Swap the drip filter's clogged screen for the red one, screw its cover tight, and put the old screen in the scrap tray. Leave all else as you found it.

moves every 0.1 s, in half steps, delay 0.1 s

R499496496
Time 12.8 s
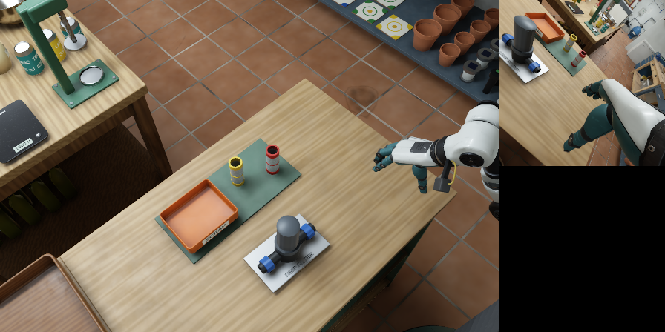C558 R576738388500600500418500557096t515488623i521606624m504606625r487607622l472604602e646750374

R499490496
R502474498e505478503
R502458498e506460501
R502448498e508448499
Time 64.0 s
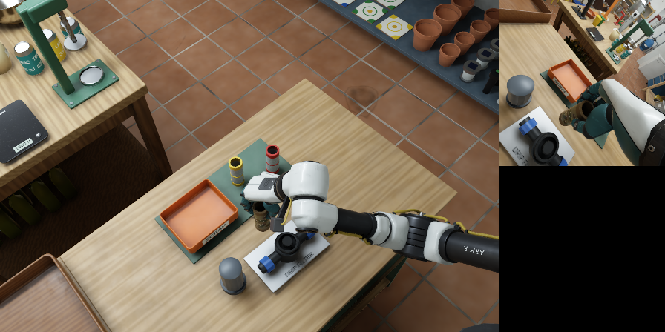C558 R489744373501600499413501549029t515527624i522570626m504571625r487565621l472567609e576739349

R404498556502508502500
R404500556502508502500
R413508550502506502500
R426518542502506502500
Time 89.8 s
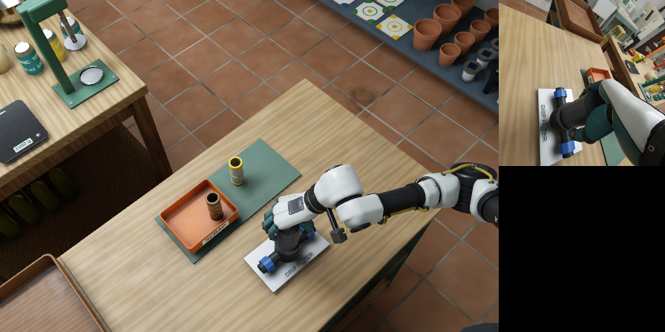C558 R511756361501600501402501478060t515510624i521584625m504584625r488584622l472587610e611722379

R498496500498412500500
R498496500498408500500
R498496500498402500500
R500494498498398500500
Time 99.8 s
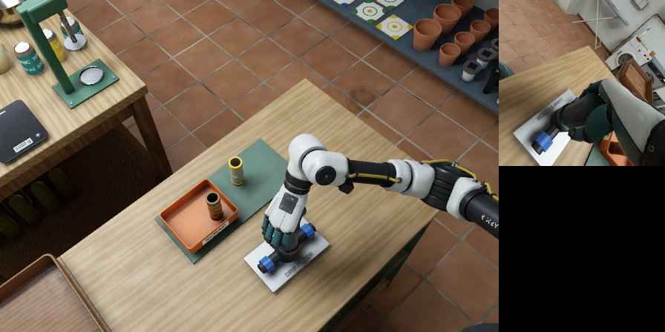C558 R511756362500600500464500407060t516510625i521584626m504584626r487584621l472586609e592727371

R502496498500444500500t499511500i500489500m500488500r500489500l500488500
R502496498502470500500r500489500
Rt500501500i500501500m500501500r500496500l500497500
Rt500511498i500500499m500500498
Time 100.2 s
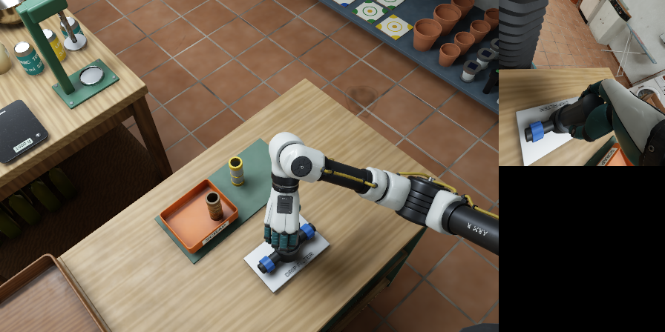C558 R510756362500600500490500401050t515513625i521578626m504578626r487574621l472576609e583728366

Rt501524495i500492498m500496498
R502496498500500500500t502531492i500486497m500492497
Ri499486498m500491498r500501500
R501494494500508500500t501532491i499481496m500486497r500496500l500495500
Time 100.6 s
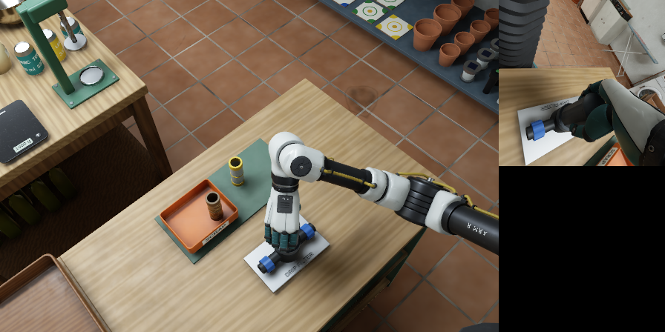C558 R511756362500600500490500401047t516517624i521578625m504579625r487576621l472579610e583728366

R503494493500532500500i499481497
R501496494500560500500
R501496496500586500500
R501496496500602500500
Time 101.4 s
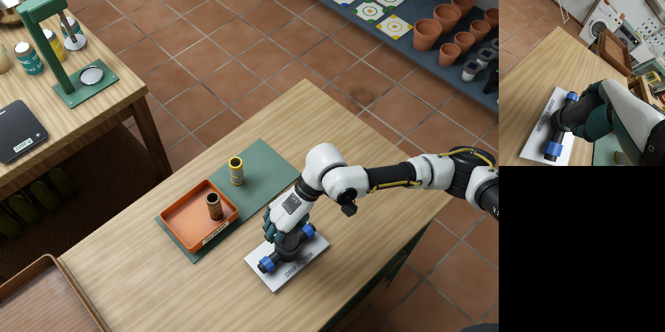C558 R510756361500600499410500457046t514517624i521578625m504579625r487572622l472574610e610720380

R500496498502590500500i499484497
R500496498502596500500
R500496498502598500500
R500496500502600500500
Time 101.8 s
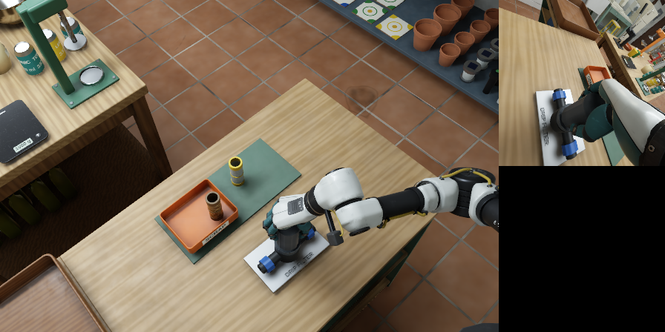C558 R510756361500600499402500517046t515517624i521578625m504579625r487572622l472574610e609737366

R500496500502602500500
R502496502502606498500
R502496500502612498500
R502496500502610498500
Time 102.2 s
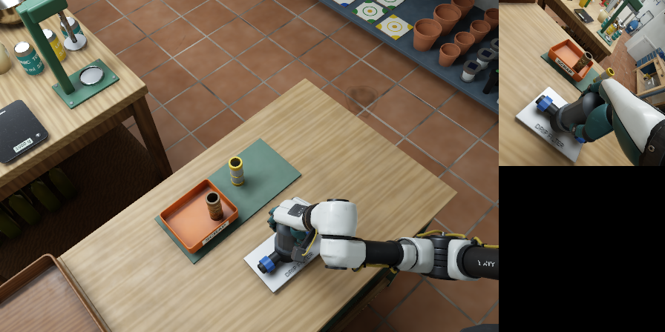C558 R509757361499600499437500578046t516517624i521578625m504579625r487571622l472574610e591753335

R504496499502594498500
R506496499502572498500t500519496i500489498m501492498
Rt500504500i500497500m500498500
Rt500498500i500501500m500501500r500502500l500502500
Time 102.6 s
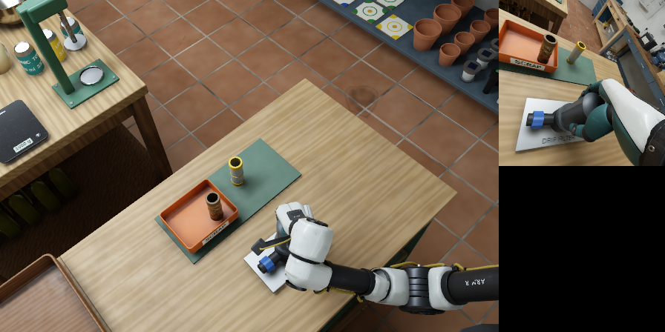C558 R509757361499600500482500598048t517517624i522579625m504580625r487571622l472574610e580752323

R506496497500494498500t500497500i499503500m500503500r500504500l500504500
R504496497500482498500t499492500i499506500m500506500r500509500l500509500
R504496497500460500500t498492500i499507500m500507500r500511500l501508500
R502498498500436500500t499496500i500504500m500502500
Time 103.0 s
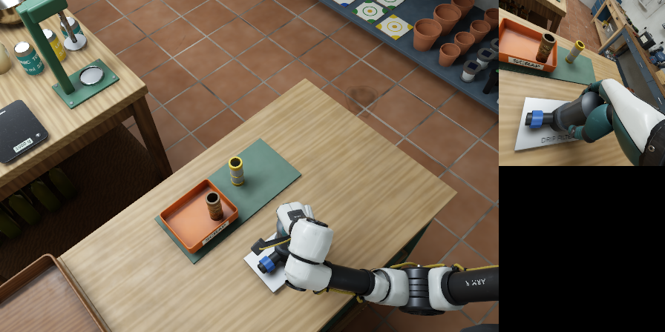C558 R510756361500600500471500596061t516509625i521585626m504585626r487580622l472582610e582753325

R502498500500412500500t499500500i500499500m500499500l500504500
R502498500500398500500i500497500m500497500
R504496497500394502500
R505496495500396502500
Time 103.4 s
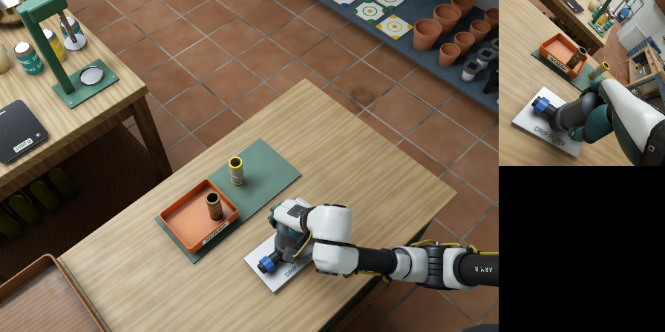C558 R510757362500600500420500559060t515509625i521584626m504584626r487584622l472586610e597751345

R505494493498400500500
R503496493498400500500
R501496494498402500500
R501496496498406500500
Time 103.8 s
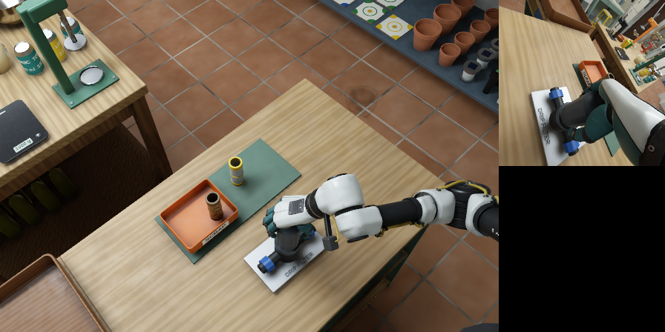C558 R511757361501600501400501496060t515509625i521584626m504584626r487584622l472586610e611730373

R500494498498408500500
R500496500498410500500
R500496500498410500500
R500496500498404500500
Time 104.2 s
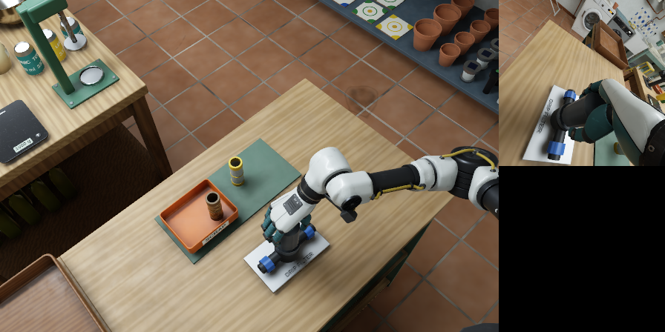C558 R511757362501600501421501439060t515509625i521584626m504584626r487584622l472586610e607721378

R500496498498396500500
R500496498498400500500
R499496496498412500500
R500496498500438498500t500511500i500489500m500488500r500488500l500490499
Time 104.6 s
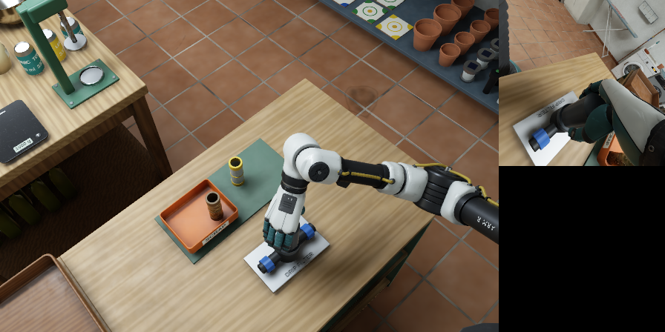C558 R511757362499600500474499403060t515509625i521584626m504584626r487584622l472586610e589727369

R502496498502466498500
Rt500510500i500494500m500494500r500495500l500491499
R504496499502496500500t499505499m500498499r500497500
Rt500518497i500491499m500495498
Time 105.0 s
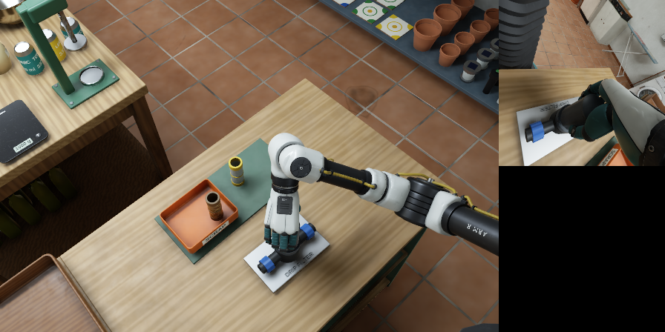C558 R510757362500600500490500401049t516514625i521578626m504578626r487575622l472575609e583728365

R502496500500500500500t501530493i500484497m500490497
R502496498t502533492i499482496m501489497
R502496498500506500500t502534491i499480496m501486497r500497500l500497500
R501496496502528500500
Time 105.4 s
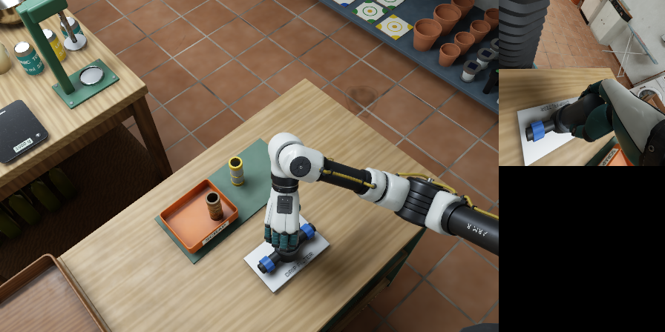C558 R511757362500600500489500401047t515516625i521577626m504578626r487572622l472573609e583728366

R501496496502554500500t502533491
R504496497500582502500t502532491i499481496
R504498499500600502500t502530492i499483496m501487497r501496499
R504496497500604500500t501528493m501487497
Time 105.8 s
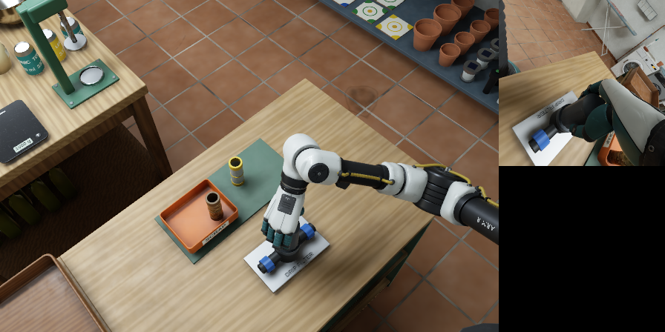C558 R510757362500600500443500418046t516516624i522577626m504578626r487570622l472571609e599725375

R502496498500598500500t501526494i499483497
R501496496500592500500t501525495i499483497m500487497
R501496496500590500500t501524495i499484497r500497499
R503496495502590500500
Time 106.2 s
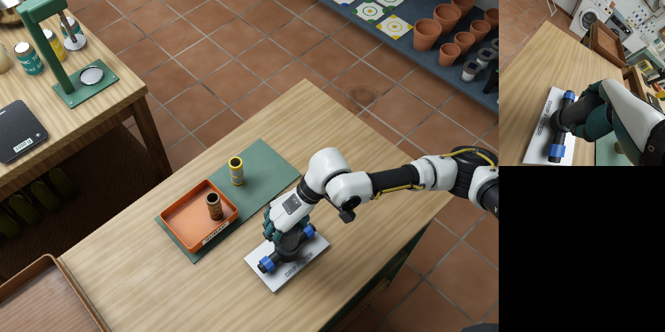C558 R510757361500600499405500468047t515516625i522577626m504578626r488570622l472571609e611721379

R504496497502594500500t501524495m501488497
R502496498502596500500
R502496500502600500500t501526494i499483497m501487497
R502496500502602500500
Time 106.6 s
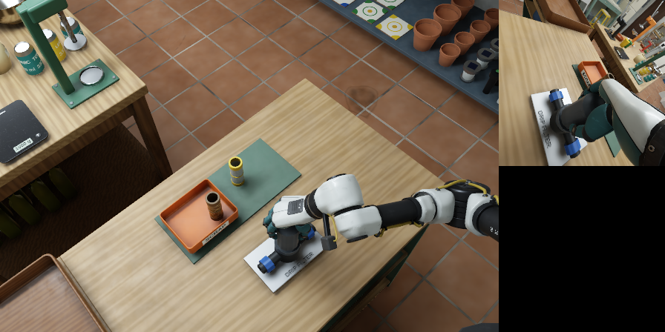C558 R509757361499600499405499530047t516516625i522577626m504578626r487570621l472571609e606742360

R504496499502604498500
R504498499502610498500
R504498497501612496500
R506496497501600496500
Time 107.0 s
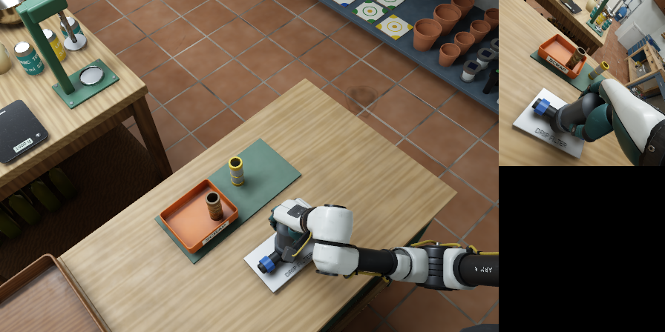C558 R509757362499600499449500586047t517516625i522577626m504578626r487569621l472571609e588754331

R506496497500580498500t499520496i499487498m500490498r500499500
R505496495500546498500t500507499i500496499m500497499
R507496495500516498500t500499500i500501500m500501500r500501500l500501500
R507496495500496498500t500497500i500503500m500503500r500503500l500504500
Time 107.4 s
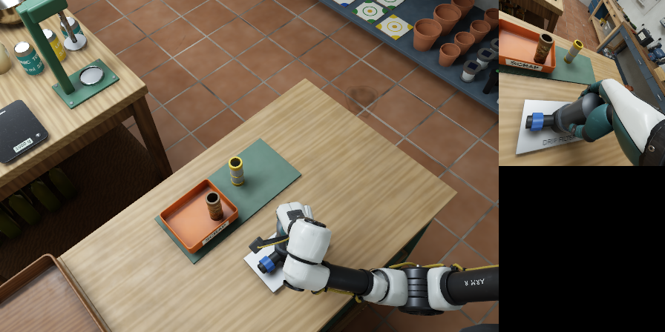C558 R509757362499600500483500598049t517515625i522579626m504580626r487569621l472571609e580752323

R505496495500486498500t500495500i500504500m500504500r500505500l500506500
R503498495500466498500t498493500i499506500m500507500r500512500l500514500
R501498496500444498500t498496499m500504499r500512500l500511500
R502496498500418500500t498499500i499502500m500500499
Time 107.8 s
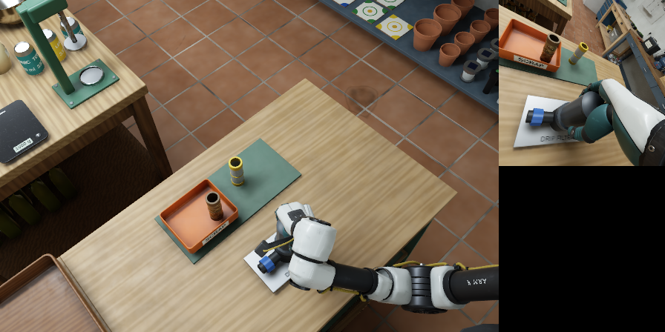C558 R510757361500600500462501593062t516509624i522585626m504586626r487581621l472585609e584753327

R504496499500400502500i499499500
R504496499500394502500
R506496497500396500500
R503496493500398500500
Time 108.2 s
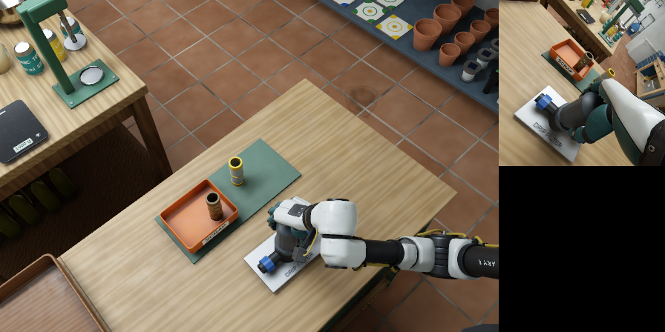C558 R510757362500600501412500548060t515509625i521584626m504584625r487584621l472586609e601748351

R503496493498400500500
R503496493498402500500
R501496496496406501500
R500496498498408500500
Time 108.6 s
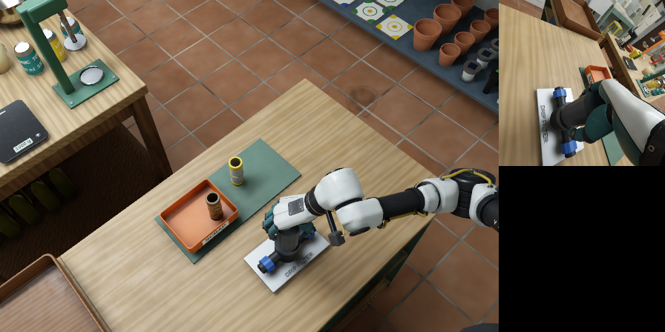C558 R511757361501600501401501483060t515510625i521584626m504584625r487584621l472586609e612726376

R500496500498410500500
R498496500498410500500
R498496502498406500500
R498496500498400500500
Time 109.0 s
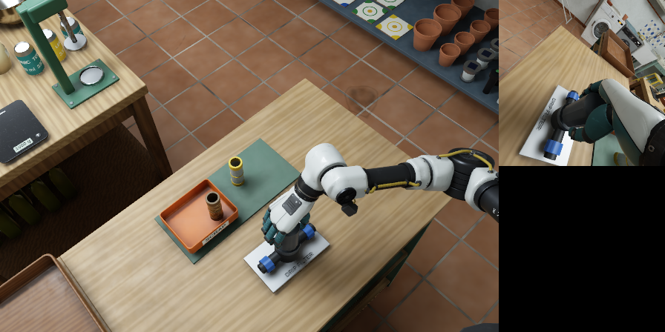C558 R511757362501600501430501429060t515510625i521584626m504584625r487584621l472586609e604723377

R500496498498400500500
R499496496500410500500
R501496496500430500500t500509500i500492500m500491500r500490500l500490500
R502496498502460500500t500511500i500489500m500488500r500488500l500488500
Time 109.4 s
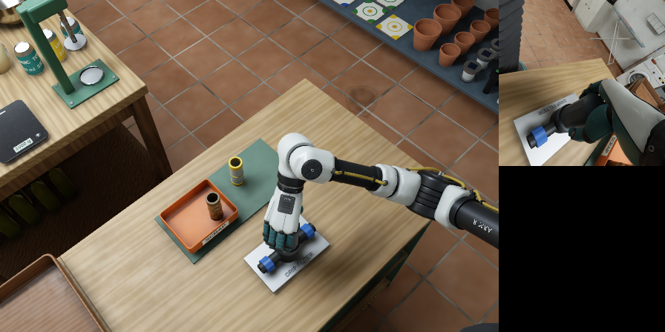C558 R510757362500600499482499402056t515511625i521582626m504582625r487582622l472583609e586728367

R504496499502482500500t500510500i500489500r500495500l500495500
Rt500505499i500502499m500502499
Rt500518497i500496499m500499499
Rt501530493i500489498m500495498
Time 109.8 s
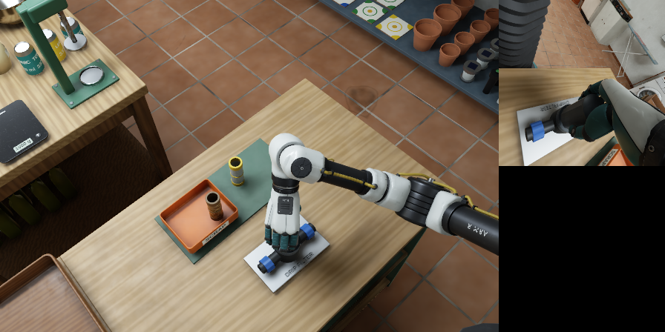C558 R511757362500600500490500400049t516515625i521578625m504579625r487576622l472578609e583728366

Rt502530492i500486497m501492498
R501496496500502500500t502533491i500481496m501487497r500497500l500497500
R501496494500522500500m501486497r500495500l500495500
R501496494500550500500t501532491
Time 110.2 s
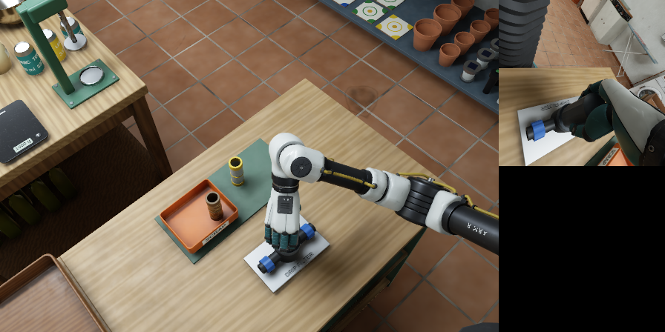C558 R511757362500600500485500401046t516517624i522577625m504578625r487574622l472575609e584728366

R501496496500578500500
R502496498500598500500i499484497m500488498
R502496498500602500500
R501496496500598500500t503530492m500487497
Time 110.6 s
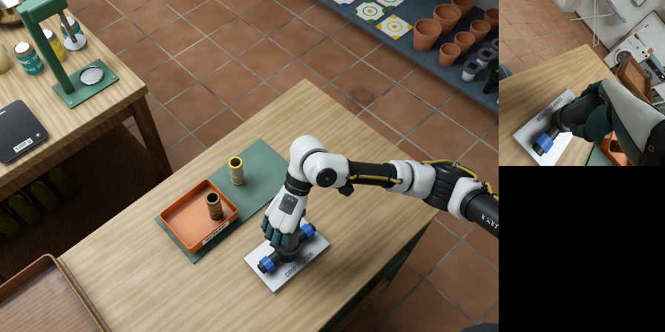C558 R511757362501600500432501427046t515518624i522578625m504579626r487572622l472573609e603723376

R499496496500592502500t503529493
R499496496500590502500t503528493
R499496496502590500500t503527493i498484497m501488497
R500496498502594500500t503526494i498485497
